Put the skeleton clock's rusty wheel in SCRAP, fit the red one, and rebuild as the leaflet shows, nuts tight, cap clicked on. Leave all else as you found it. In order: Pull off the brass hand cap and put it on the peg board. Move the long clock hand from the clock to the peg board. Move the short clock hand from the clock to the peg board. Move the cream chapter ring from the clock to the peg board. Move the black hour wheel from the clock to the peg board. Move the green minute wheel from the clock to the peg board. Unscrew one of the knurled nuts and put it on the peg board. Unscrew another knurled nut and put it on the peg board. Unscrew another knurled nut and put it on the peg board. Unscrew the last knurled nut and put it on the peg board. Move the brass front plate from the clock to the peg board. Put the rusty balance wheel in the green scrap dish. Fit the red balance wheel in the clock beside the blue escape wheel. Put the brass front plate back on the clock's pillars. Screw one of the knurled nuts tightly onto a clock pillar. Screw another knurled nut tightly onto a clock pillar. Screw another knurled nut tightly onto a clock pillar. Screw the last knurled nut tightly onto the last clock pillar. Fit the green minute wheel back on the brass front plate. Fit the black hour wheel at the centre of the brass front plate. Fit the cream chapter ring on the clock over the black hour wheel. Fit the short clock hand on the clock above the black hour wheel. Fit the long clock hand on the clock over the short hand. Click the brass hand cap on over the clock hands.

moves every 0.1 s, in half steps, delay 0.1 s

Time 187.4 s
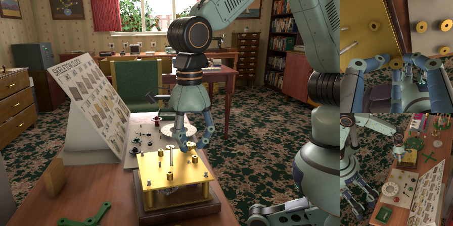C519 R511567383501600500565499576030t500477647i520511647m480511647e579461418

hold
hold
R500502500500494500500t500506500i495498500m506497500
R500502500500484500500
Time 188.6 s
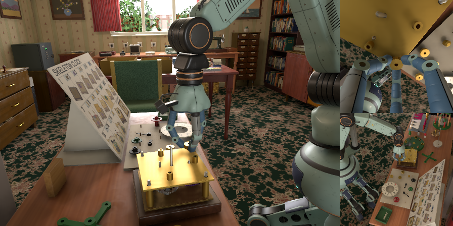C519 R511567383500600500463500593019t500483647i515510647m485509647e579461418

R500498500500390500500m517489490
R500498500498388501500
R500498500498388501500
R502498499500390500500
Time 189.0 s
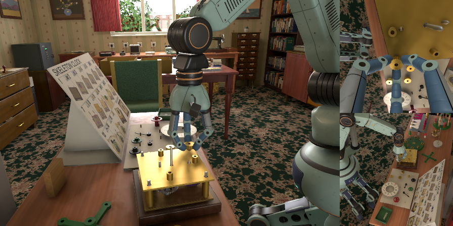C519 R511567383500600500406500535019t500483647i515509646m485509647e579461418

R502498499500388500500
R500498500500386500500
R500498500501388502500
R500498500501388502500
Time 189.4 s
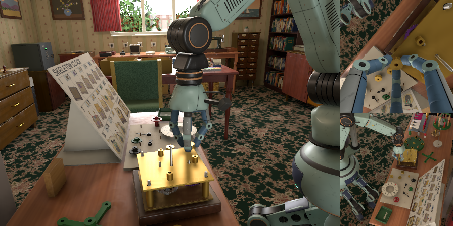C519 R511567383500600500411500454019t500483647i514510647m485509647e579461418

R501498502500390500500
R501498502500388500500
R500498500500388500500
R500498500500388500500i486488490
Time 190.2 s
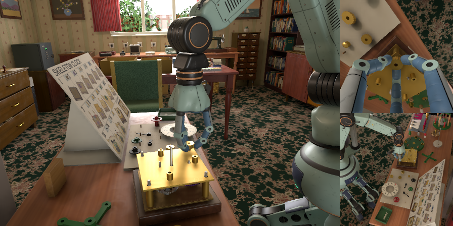C519 R511567383500600500554500416018t500483647i515509646m485509647e579461418

R500496500498388501500
R501496502501390502500
R500498500501388502500
R500498500500396500500
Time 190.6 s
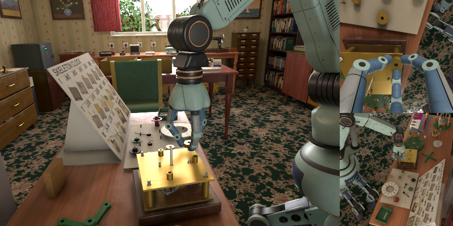C519 R511566383500600500599500484018t500483647i515509646m485509647e579461418

R500498500500436500500
R500500500500476500500
Rt500512494i488491493m514490492
Rt500510496i490492495m511491494
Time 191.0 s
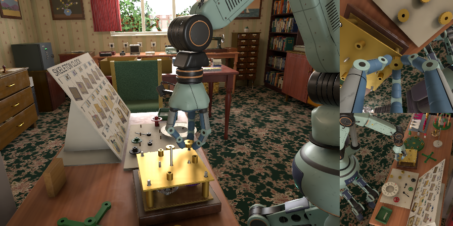C519 R511566383500600500594500533018t500483647i515509646m485509647e579461418

R500496500500504500500
R501486502500516500500t500511495
R501476506500536500500
R504474516500568500500
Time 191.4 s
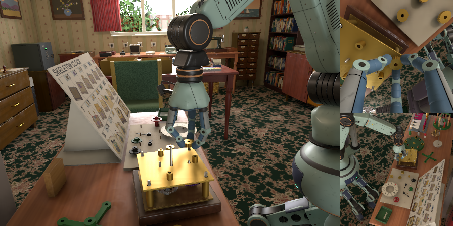C519 R511565383500600500596500528019t500482647i515509646m485508647e580460418

R506480528500594500500t500512495i489492494
R507488535500606500500t500513494i487491493m514490492
R506494537500608500500t500515493i486490492m515489491
R506498537499606498500i485489491m516489491
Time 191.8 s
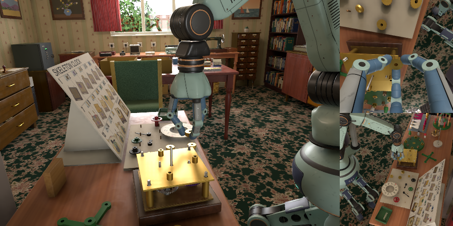C519 R512561389500600500594500466019t500482647i515509646m485508647e584458421

R506500537499610498500
R506506537502610499500
R507514535502608499500
R507520530502608499500
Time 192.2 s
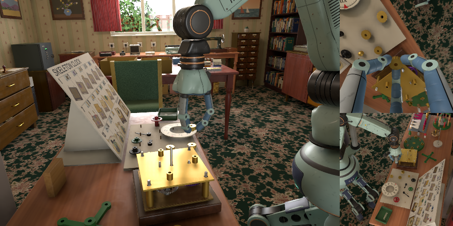C519 R514561397500600500540500408019t500482647i515508646m485508647e586457424

R505526527500610500500
R503530519500606500500
R502534512499608498500
R500538509499610498500
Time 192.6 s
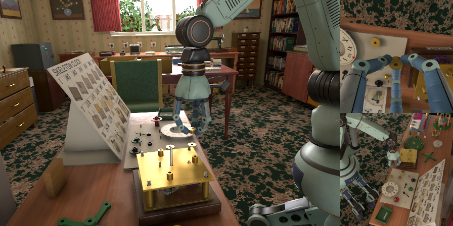C519 R515566402500600500461500408019t500482647i515508646m485508647e586457425

R501538506502608499500
R501538502502608499500
R500538500500600500500
R500542500500566500500
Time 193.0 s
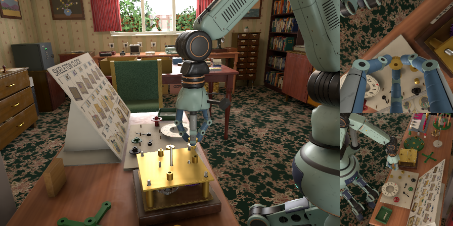C519 R515575404501600500406501465019t500482647i515508646m485508647e581459424

R501542502500526500500
R501534502t500513494i488491493m513490493
R500522500t500511495i491492495m510491494
R500512500
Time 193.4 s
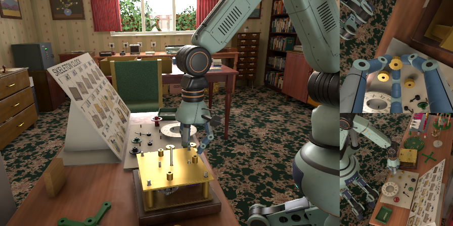C519 R515583404501600500400501495019t500482647i515508646m485508647e577462423

Rt500512495
hold
hold
hold
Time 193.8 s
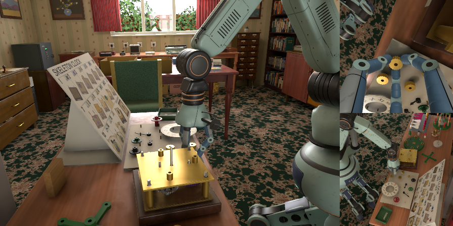C519 R515585404500600500400500495019t500482647i515508646m484508647e576462423

R500502500
R500504500
R500500500
Rt500513494i489491493m512491493
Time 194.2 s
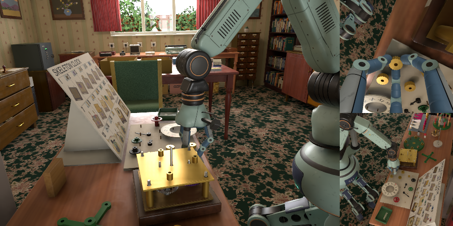C519 R515585404500600500400500495019t500482647i515508646m485508647e576462423

hold
hold
Ri489491494
hold
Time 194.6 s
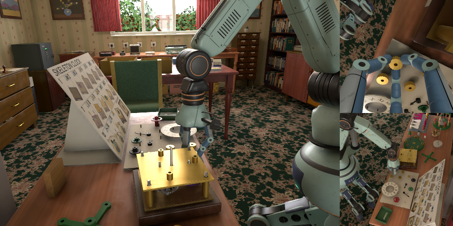C519 R515585404500600500400500495019t500482647i515508646m485508647e576462423

Ri490492495
Rt500512494i491492495m511492494
Rt500512495m510492495
Rt500506498i496496498m505496498
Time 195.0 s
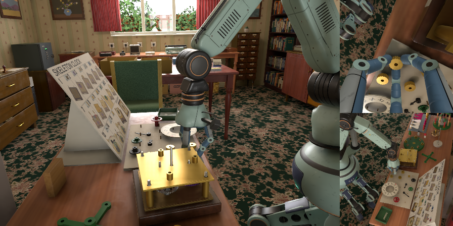C519 R515585404500600500400500495019t500482647i516508646m485508647e576462423

Rt500499500i499500500m500499500
R500500500t500498500i502501500m498501500
R500500500500502500500t500496500i503502500m496502500
Rt500493499i507504499m493504499
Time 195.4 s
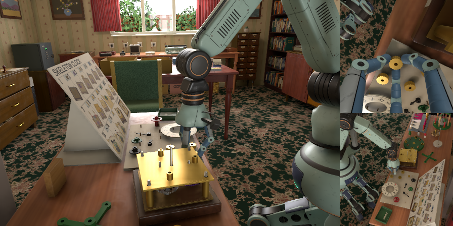C519 R515585404500600500400500495023t500480647i517509647m483509647e576462423

Ri505503499
Rt500497500i503502500m497503500
Rm499501500
Rt500501500
R500498500
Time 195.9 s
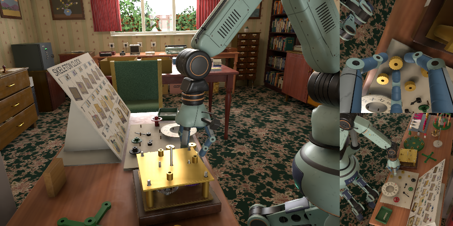C519 R515585404500600500400500496036t500474647i522513646m478513647e576462423

R500486500
R500466500
R500442500499498503500
R502424499498494505500
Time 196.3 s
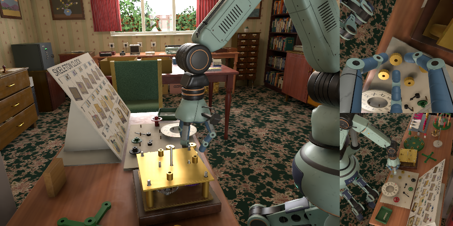C519 R515580404500600500400500495035t500474647i522513646m478513647e578461424

R501410497499492507500
R499406494500492509500
R493410474500492509500
R485424447498492510500
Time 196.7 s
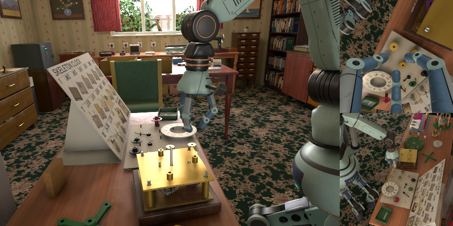C519 R515560403494600499401494490035t500474647i522513646m478513647e590455426

R478448419498490510500
R472476404498490510500
R469494394498490510500
R471504393497490511500
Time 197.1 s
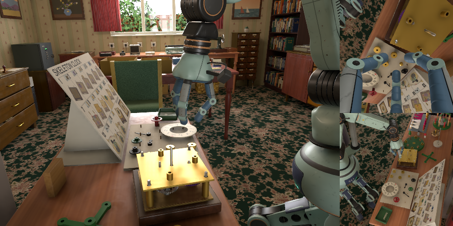C519 R509551385486599498402486483035t500474647i522513646m478513647e591455424

R476510411497492511500
R483516437497494508500
R489516463
R495508487
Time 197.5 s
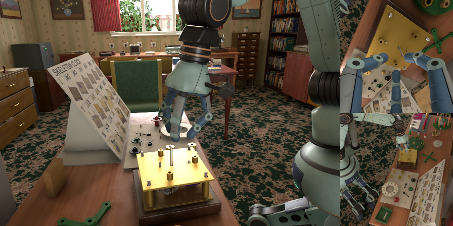C519 R504553367480598496405480478035t500474647i522513646m478513647e584458416

R499502498498498501500
hold
hold
Rt500497501i503502501m497502501
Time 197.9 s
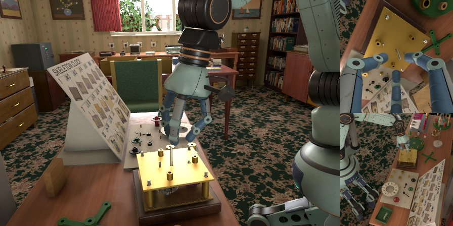C519 R504554366480598495405479477035t500474647i522513646m478513647e583459416

Rt500482505i516509505m485509505
Rt500462504i533519504m467519504
Rt500453499i541524499m459524499
Rt500462495i533520495m466520495
Rt500480495
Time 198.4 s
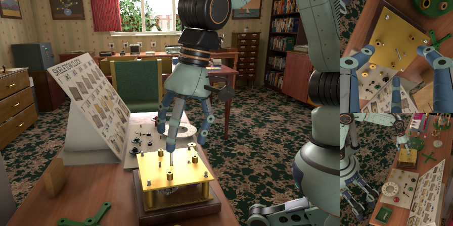C519 R504554366480598495405479477105t500438651i552530651m448530652e583459416

hold
hold
hold
Rt500501500i499499500m501499500
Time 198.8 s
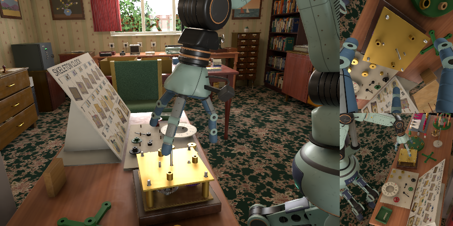C519 R504554366480598495405479477142t500418647i570541647m429541647e583459416

R500504500t500506500i496497500m504497500
R500508500i496497500m504498500
R500510500t500502500i499499500m501500500
R500510500t500504501i494497502m506497502
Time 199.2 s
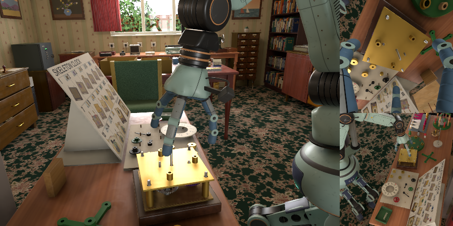C519 R504555366480598495405479477138t500423647i567538647m433539647e583459415

R500510500t500500501i499500500m501500500
R500510500t500504502i493496502m507496502
R500510500t500510502i487492503m513492503
R500510500t500501500i499499500m501499500
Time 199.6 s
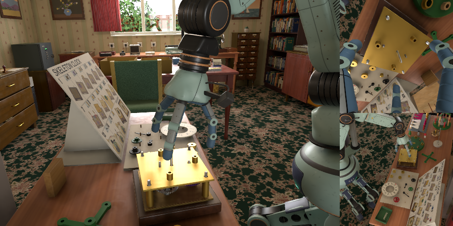C519 R504557366480598495405479477132t500425648i563537648m436537648e582459415

R500508500t500496498i507504498m494503498
R500508500t500493498
Rm495503498
R500502500i502501499
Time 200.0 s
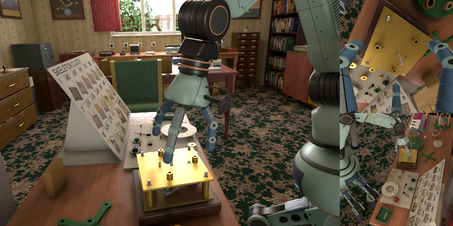C519 R504559366480598495405479477132t500425647i564537648m436537648e582460415

hold
hold
R500524500
R499548498
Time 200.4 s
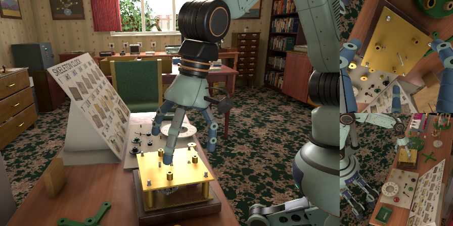C519 R504559366480598495405479477136t500424647i566538647m434538647e582460415

R499552498500502500500
R500538500
R501522502
hold
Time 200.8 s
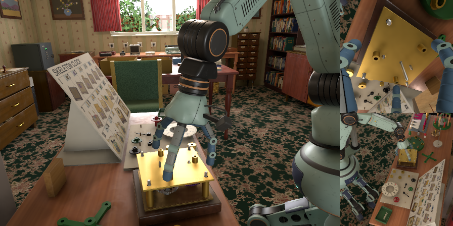C519 R504569366480598495405479478136t500424647i566538647m434538647e578462413

hold
hold
Rt500513500i490494500m510494500
hold
Rt500510500i490494500m510495500
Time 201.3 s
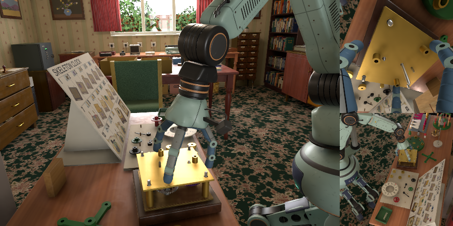C519 R504570366480598495405479478123t500431647i561535647m439535647e578462412

Rt500505500i501501500m499501500
Rt500498500i495498501m505498501
Rt500503502i484492502m516491502
Rt500511502i473485501m527485501
R502500499t500516501i471484499m529484499
